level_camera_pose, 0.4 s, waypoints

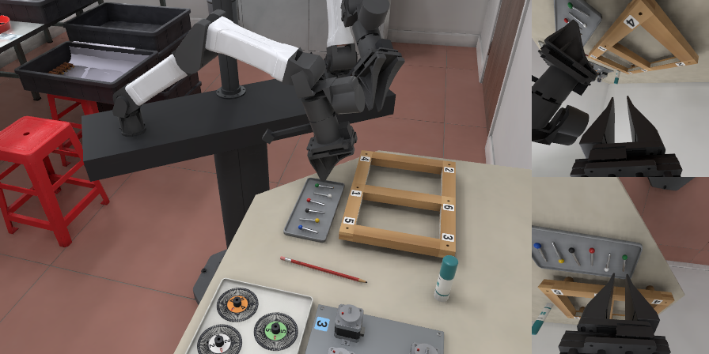R 98 653 871, 32 94 -10, 28 1 96, 19. L 217 523 943, 14 50 -86, 90 30 31, 22. Camera 703, -3 60 80, 100 5 0
R525663468532594490528501596019 L554631486514550414590530531022

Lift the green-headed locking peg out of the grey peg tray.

R526671469533594492524500597019 L554631486513550414590530531022
